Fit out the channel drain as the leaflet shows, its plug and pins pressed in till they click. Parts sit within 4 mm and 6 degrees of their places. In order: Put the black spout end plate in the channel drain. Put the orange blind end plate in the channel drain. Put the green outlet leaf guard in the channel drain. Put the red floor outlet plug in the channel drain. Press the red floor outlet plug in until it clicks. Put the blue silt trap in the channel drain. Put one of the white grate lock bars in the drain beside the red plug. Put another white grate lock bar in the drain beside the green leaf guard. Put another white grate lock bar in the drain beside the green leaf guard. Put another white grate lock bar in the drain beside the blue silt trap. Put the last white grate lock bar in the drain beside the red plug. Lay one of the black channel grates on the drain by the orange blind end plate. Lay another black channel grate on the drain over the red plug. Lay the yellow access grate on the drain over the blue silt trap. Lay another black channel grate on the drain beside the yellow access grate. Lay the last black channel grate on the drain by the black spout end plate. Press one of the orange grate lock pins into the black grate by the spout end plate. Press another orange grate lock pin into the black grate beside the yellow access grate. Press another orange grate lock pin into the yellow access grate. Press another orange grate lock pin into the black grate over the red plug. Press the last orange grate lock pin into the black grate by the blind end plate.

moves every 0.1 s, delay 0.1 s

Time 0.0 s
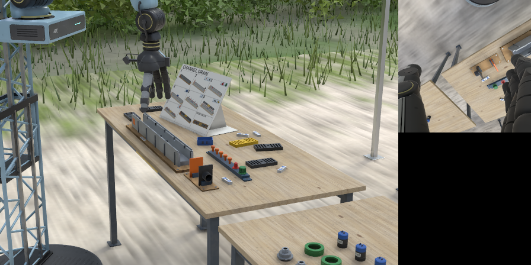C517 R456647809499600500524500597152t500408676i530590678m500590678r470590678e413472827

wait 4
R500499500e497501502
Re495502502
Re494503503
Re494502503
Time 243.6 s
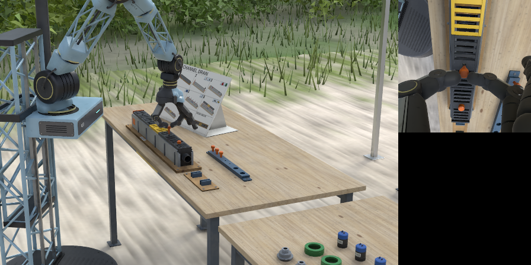C517 R465705913494600504592504539009t500482658i530606670m500514660r470606670e425551845

R500507500
R499507500r500501500
R500507500e506504500
R500507500e506504500
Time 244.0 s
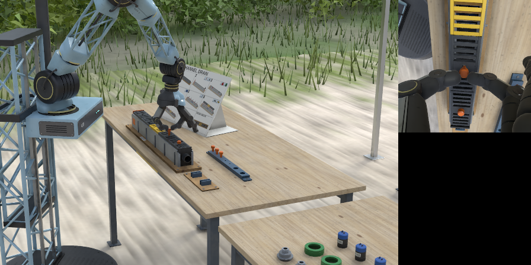C517 R465708913494600505592504539009t500482658i530607670m500514660r470607670e428552844

R500507500e505503501
R500507500e505503502
R500506500e505503502
R500507499e505503502
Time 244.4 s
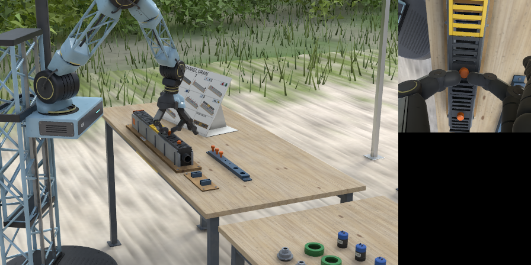C517 R465710913494600505592504539009t500482658i530607670m500514660r470607670e430554845

Ri500499501m500495498r500498501e504503502
Rt500504499i500496503m500494497r500495503
Rt500504499i500493504m500495498r500494504
Rt500502500i500495503m500498500r500495503
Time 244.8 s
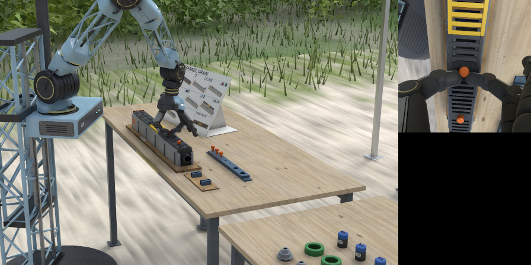C517 R465711913494600505592504539006t500483657i530605671m500512659r470605671e431554845

Ri500499500r500499500
R500503501t500503499i500504498m500495498r500503498
R499507501499501500500t500506497i500502498m500490495r500503498
R499510501t500508496i500498501m500487493r500498501
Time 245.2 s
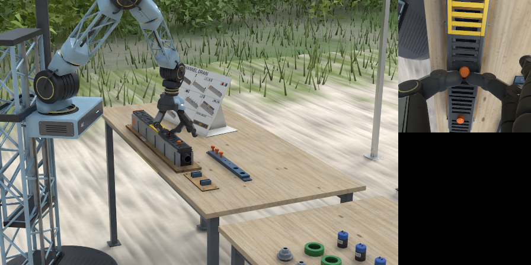C517 R465712913494600505592504539004t500484657i530603672m500511659r470603672e431554845

R499511501t500508495i500494503m500488493r500495503
R499509501t500508495i500494503m500488493r500494503
R500508502500500499500t500508496i500495503m500487492r500495502
Rt500509496i500496502m500485491
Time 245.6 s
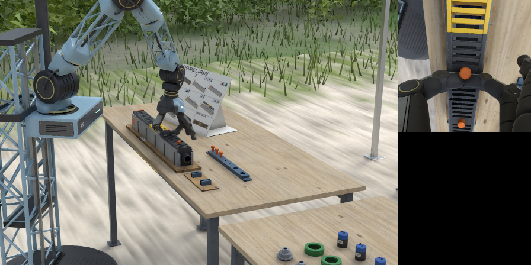C517 R465714913494600504592504538000t500488653i530598675m500505654r470598675e433555847

R501506502t500511496m500483491r500497501
R501506502
R501507502t500512496m500482490
R501510502
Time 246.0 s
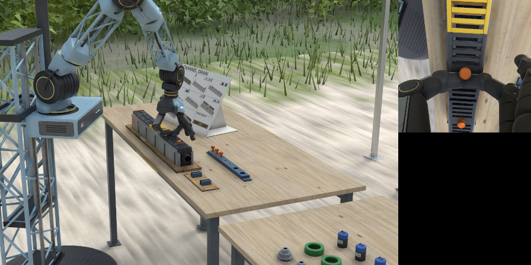C517 R465714913494600504592504538000t500488653i530595676m500505654r470595676e432555847

R501514502i500499500e511509501
R501515502e511509501
Rm500482491e510508503
hold
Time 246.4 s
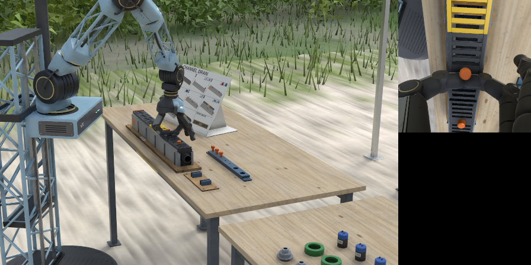C517 R465715913495600504592503539000t500488652i530594676m500505653r470595676e433556847

hold
R501504502t500510498i500503499m500485493r500502499
R501496502500499501500t500501502i500513493m500498500r500513494
R501495502t500491504i500525485m500512504r500519490
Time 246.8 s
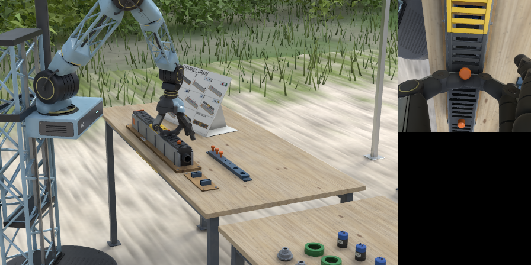C517 R465714913494600504592504539000t500487654i530598675m500505655r470598674e432555846

R500496502500500500500t500488505m500517505r500522486
R500498501t500489503i500515490m500516504r500515489
R500498500i500510492r500512490
R500494499
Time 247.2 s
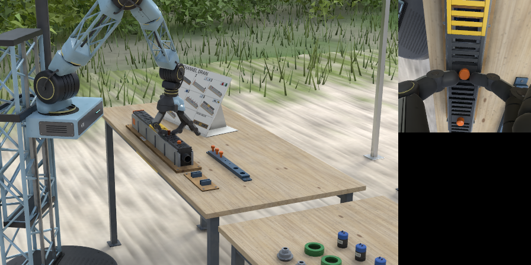C517 R465713913494600504592504539021t500477658i530621660m500521660r470620660e431555846

R500489500
R500487500
R500488500
R500493500
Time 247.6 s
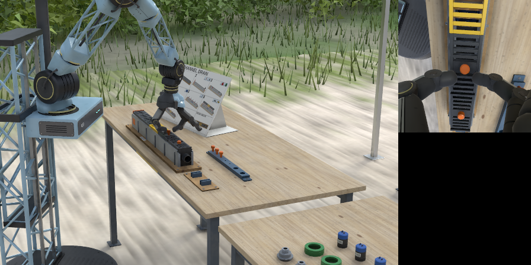C517 R465709913494600504592504539024t500475658i530625657m500523660r470624657e429553846

R500497500
hold
hold
hold
R498490504t500497500m500503500
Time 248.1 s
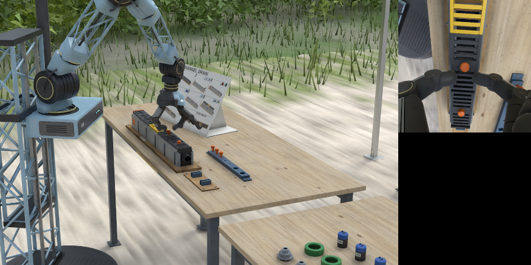C517 R465707913494600504592504539024t500475658i530625657m500523660r470624657e427552845

R495481512t500494500m500506500e488490503
R488478529500500499500t500490501m500509500e490488515
R481484545499500499500t500489502m500511502e497490528
R477491556499500499500t500488507m500511507e503492538
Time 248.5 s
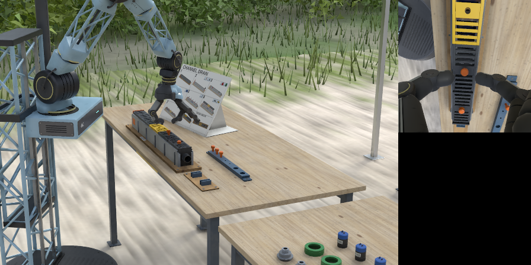C517 R461700923495600503592503539040t500467658i530625657m500531660r470624657e424547851

R475494559499500499500t500489511m500512512e506495541
R475497558500500499500t500489515m500511515e508498541
R475499557500500499500t500490512m500510511e513503537
R476500556500500499500e514506537
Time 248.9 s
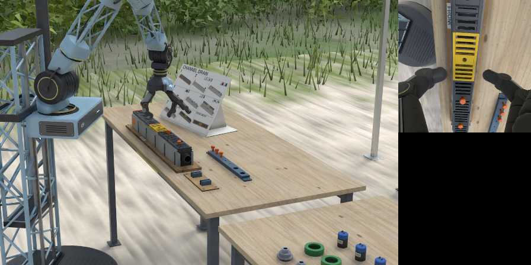C517 R451698947497600502592502538070t500453673i530625657m500546676r470624657e427547868

R476501555500500499500m500502502e512506539
R477502555e509506542
R476503555500500499500e508507544
R478504554500500498500t500500499e508509545
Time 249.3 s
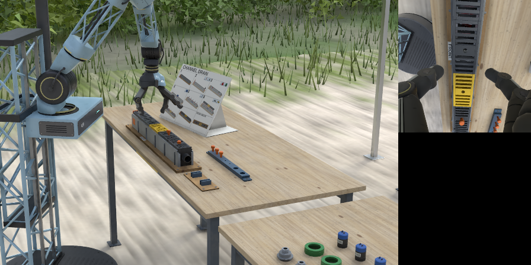C517 R441699969499600501592501538076t500449676i530625657m500549678r470624657e431549885

R477506553
R478509553
R478515551501500499500
R482520543500500498500e507518545
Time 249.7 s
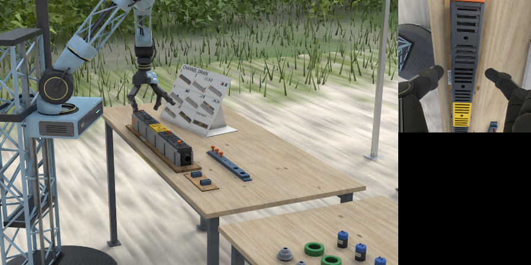C517 R432703990500600501592499538075t500450675i530625657m500549678r470624657e434555904

R488523526
R495521510
R499512501
hold
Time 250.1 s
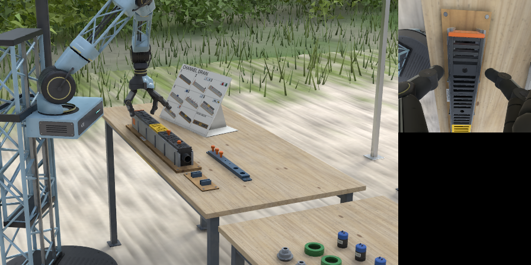C517 R429711997502600500592498538075t500450675i530625657m500549678r470624657e436560915

hold
hold
R501503500t500501500m500499500
R501506500t500505496m500495496
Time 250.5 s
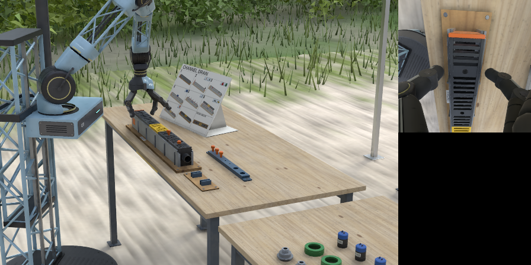C517 R429711997502600501592498538075t500450675i530625657m500548678r470624657e436560915

R501508500t500505495
R501506500t500506493m500495494
Rt500505493m500495493
R501501500t500505492m500496492
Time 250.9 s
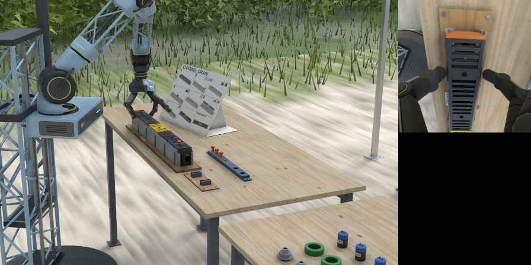C517 R429714997502600500592498538063t500455670i530625657m500542673r470624657e437561916

Rt500501500m500496492
Rt500497503m500496492
Rm500496494
Rt500498503m500495496
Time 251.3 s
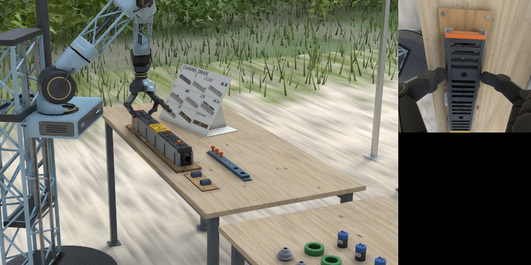C517 R429714997502600501592498538056t500456669i530625657m500535662r470624657e437562916

Rm500495499
hold
Rm500495500
Rt500506495i500499501m500497499r500499501
Rt500509494i500495504m500495498r500495504
Ri500493506r500493506
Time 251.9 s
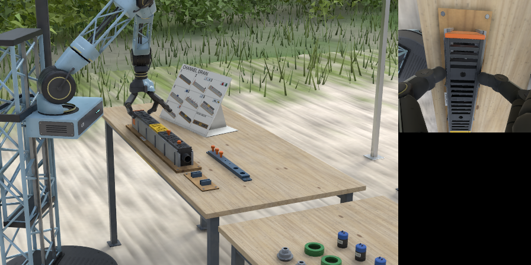C517 R430714997502600501592498538052t500456668i530624657m500532661r470624657e437562916

Rt500506496i500492506m500494498r500493506
R499500500t500503498i500497502m500496499r500498502
R499498500t500499501i500503497m500499500r500503497
Ri500506495m500499500r500505496
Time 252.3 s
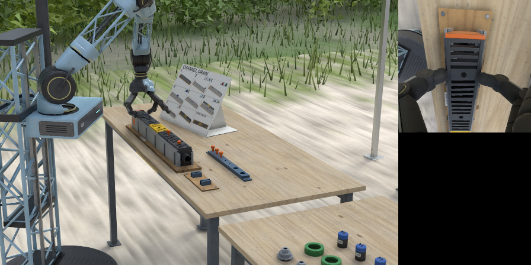C517 R429714997502600501592498538049t500459664i530617663m500532660r470618663e437561916

R499498499t500498503m500500499
Rm500500499
R500501500t500501500
R500503500m500499500
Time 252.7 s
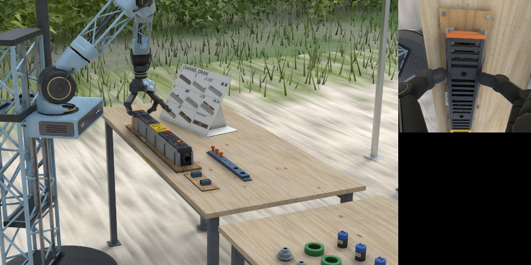C517 R429713997502600501592498538052t500457667i530622659m500533660r470623659e437561916

R500504500t500502498
R500503500t500502497
hold
Rt500502498m500499501
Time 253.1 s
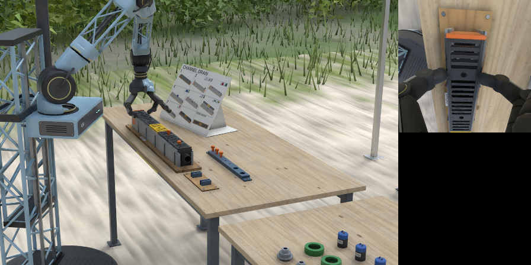C517 R429714997502600501592498538050t500459665i530622658m500532659r470623659e437561916

Rt500503498
hold
Rm500499502
Rt500503500
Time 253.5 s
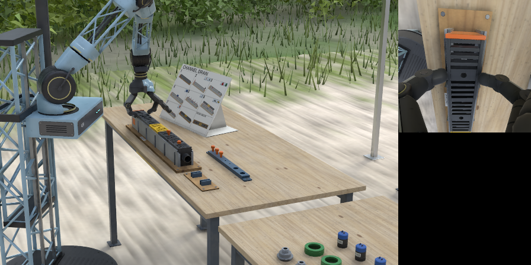C517 R429714997502600501592498538050t500459663i530622658m500532659r470623659e437561916

hold
R500502499500500501500m500499502
R501503499t500503500
R501503498
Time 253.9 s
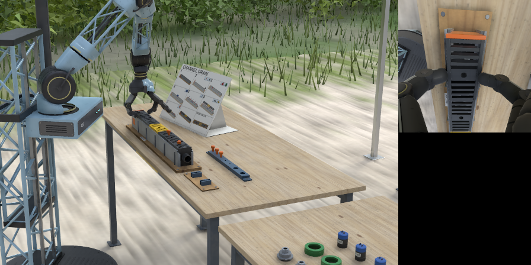C517 R429714997502600501592498538049t500459664i530622658m500532660r470623659e437561916

R502503497
R502503496m500499502
hold
R501503497
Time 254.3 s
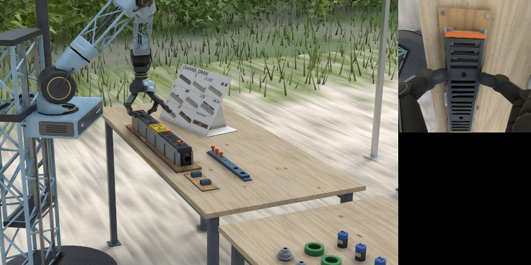C517 R430714997502600501592498538050t500459664i530622658m500533660r470623659e437561915

Rt500504500
hold
Rm500498501
hold
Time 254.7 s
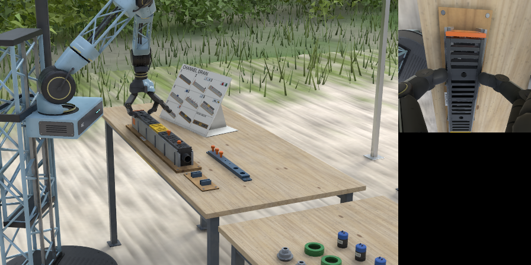C517 R430714997502600501592498538050t500460664i530622658m500533661r470623659e437561915

hold
R502503497
R502503496m500497501
Rt500504499
hold
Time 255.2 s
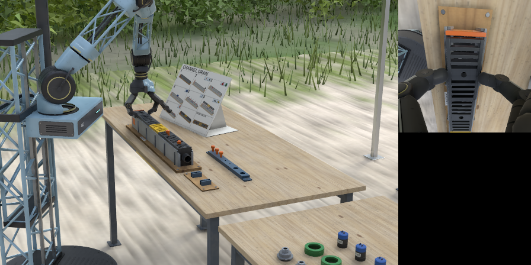C517 R430714996502600501592498538050t500460665i530622658m500533661r470623659e437561915

Rt500504498
Rm500497500
R500503499
R500503501t500505498
R499503502
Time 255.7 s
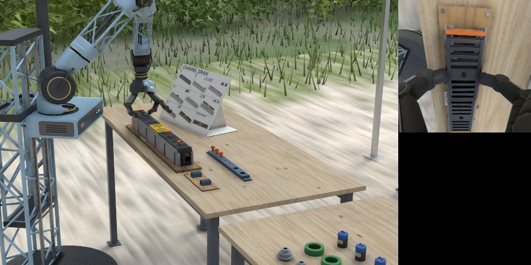C517 R430714996502600501592498538050t500460664i530622658m500533660r470623659e437561915

R499503503m500496500
hold
hold
Rt500506498m500496501
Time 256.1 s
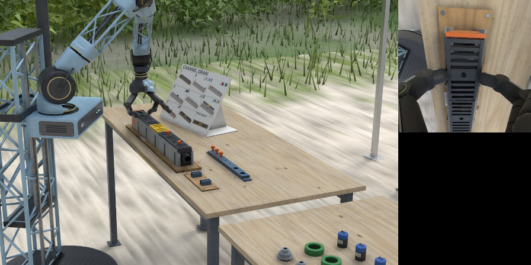C517 R430714997502600501592498538050t500459663i530622658m500533660r470623659e437561916

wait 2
R500501500t500507498
R501497499
R501488498t500507497
R503478494t500507497e497490482
R509473479e495484469
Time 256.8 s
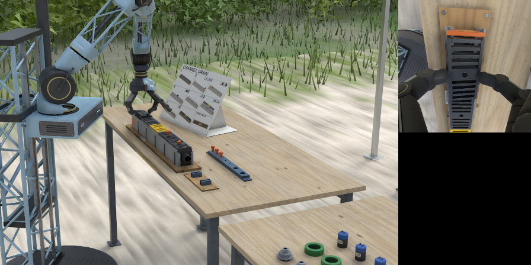C517 R430709996502600501592498538047t500463662i530622658m500534662r470623659e436559913

R515475462m500494498e493481458
R520481450m500494497e491480452
R522487446t500503499m500493496e491483452
R523492444e491486453
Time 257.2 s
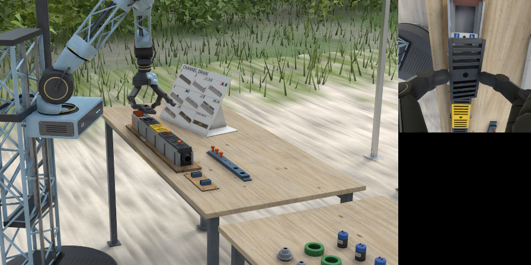C517 R436702981502600501592498538047t500463661i530622658m500534663r470623659e433553899

R523494443499500501500t500503499m500493495
R523495443t500503499
R524497443m500492496
R524498442t500503499m500492496e489494458
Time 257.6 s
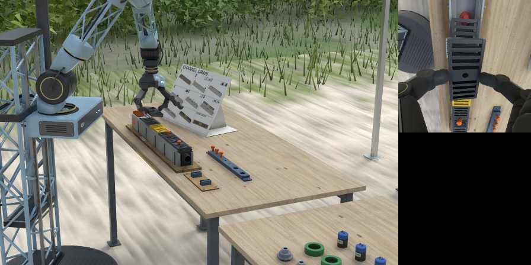C517 R446699959501600501592499539048t500463661i530622658m500534661r470623659e429547881

R524499441m500491496
R524501440t500503499
R524502441t500503499
R523505443e494503464
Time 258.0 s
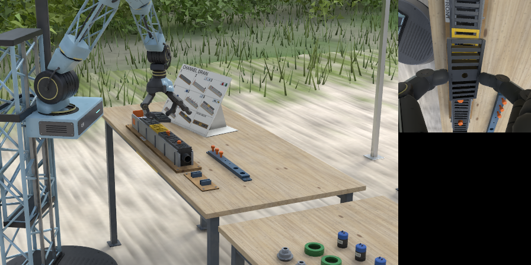C517 R455699935501600501592499539048t500462661i530622658m500533660r470623659e424545864

R522508446499500501500m500491497e498506466
R517513458e503508476
R511515473m500490497e507508488
R505512488e507505497
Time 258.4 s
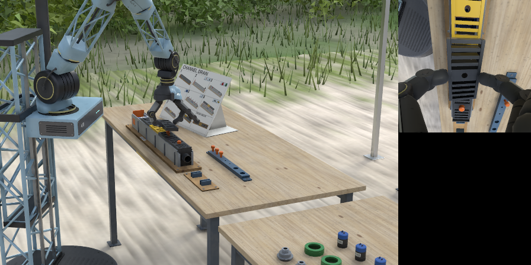C517 R463703916499600501592500539048t500462661i530622658m500533660r470623659e422547850

Re503502502
R500501500
Rt500504499
hold
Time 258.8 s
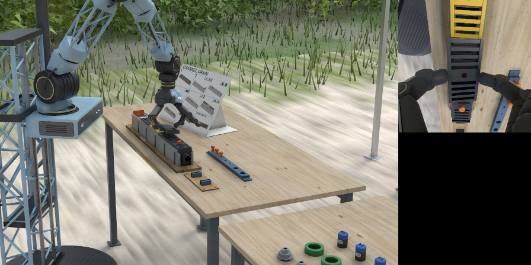C517 R464705914500600500592500539048t500461661i530622658m500533660r470623659e424548849

R499497501
R499489501
R497482507
R492479520501500499500m500490496
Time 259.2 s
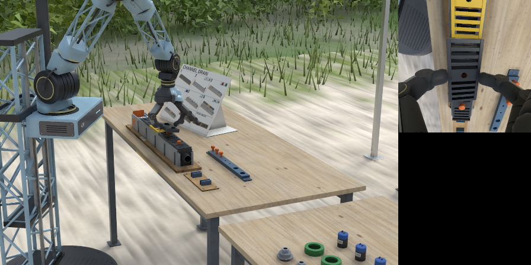C517 R464703914500600500592500539048t500461661i530622658m500532660r470623659e422547849

R485481536501500498500e490490516
R479486550502500498500e497492526
R476492558502500499500e503495533
R475496561503500499500t500505498e506497537
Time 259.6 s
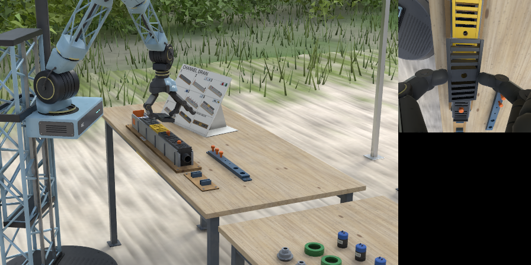C517 R458696929502600502592497538048t500461661i530622658m500532660r470623659e418543856

R475498560503500499500e509501534
R476499556503500498500e512503531
R477501555t500505499e511505533
R477502554503500498500e509505536
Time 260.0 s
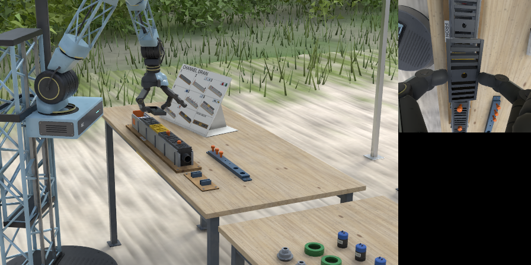C517 R447696956505600505592494538048t500461661i530622658m500532660r470623659e423543874

R477502554t500506499
R478503553503500498500
R478505552
R478507551503500498500m500489496
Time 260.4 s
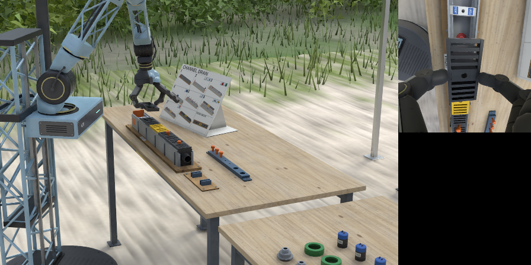C517 R439697975507599508592491538048t500461661i530622658m500532660r470623659e425545886

R479511548e507512541
R481516544503500499500e508515541
R487521532502500499500e508515535
R492522517e506511527
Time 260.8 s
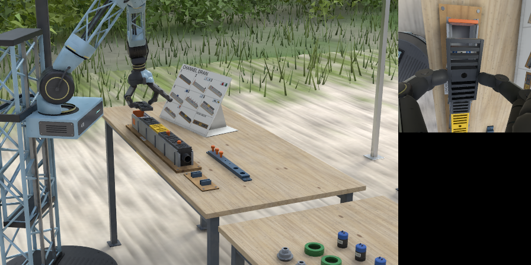C517 R430704995509599510592488537048t500461661i530622658m500532660r470623659e428551907

R497515506
Rt500507499
R500500499
hold
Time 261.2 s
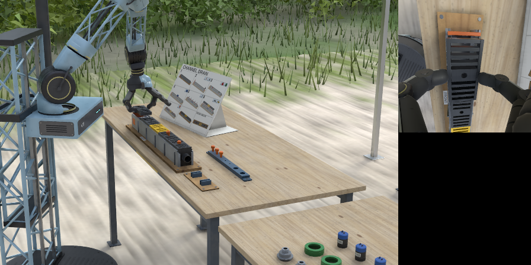C517 R429707996509599511592488537048t500461661i530622658m500532660r470623659e429553911

hold
R500500500
R500502500499500499500
R500504501498500498500
R500505501
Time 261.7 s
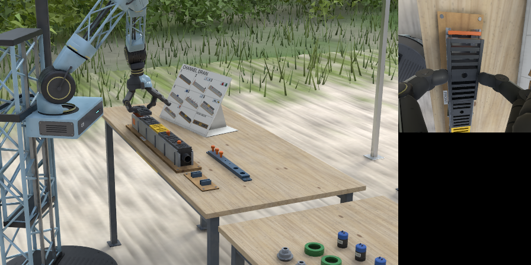C517 R429708996510599510592487537048t500461661i530622658m500533661r470623659e429553913

R500505500499500500500m500488495
R500505500
R500506500
R499505500t500506498
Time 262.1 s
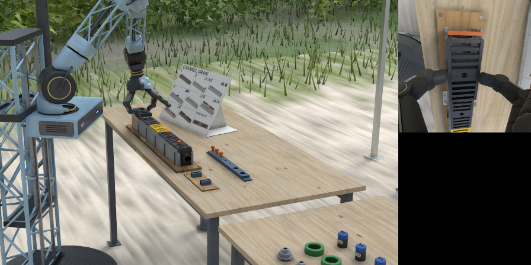C517 R429710997510599509592487537048t500461661i530622658m500532660r470623659e430554915

R500505499
R500504499
R500504500
hold
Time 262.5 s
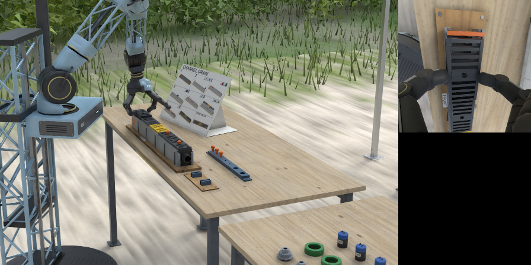C517 R429712996510599509592487538048t500461661i530622658m500532660r470623659e430555916

R502500501m500488494
R502500501
R501501500501500498500
R499501499501500497500
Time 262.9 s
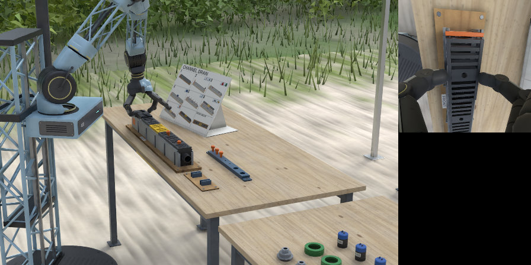C517 R430713997510599509592487537048t500461661i530622658m500532660r470623659e430555916

R498501499501500497500
hold
hold
Rt500507499m500486495
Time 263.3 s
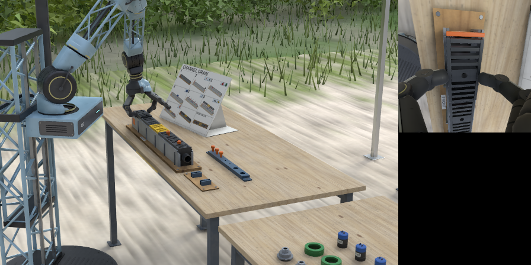C517 R429713997513599510591484537048t500462660i530622658m500533660r470623659e427554918

R500501500500499499500t500503504m500490495
R500500500t500500507m500494503
R500500499t500501506i500501499m500497510r500501499
R500499499501501500500t500501504i500502499m500499511
R500499500t500500501m500501509r500502498
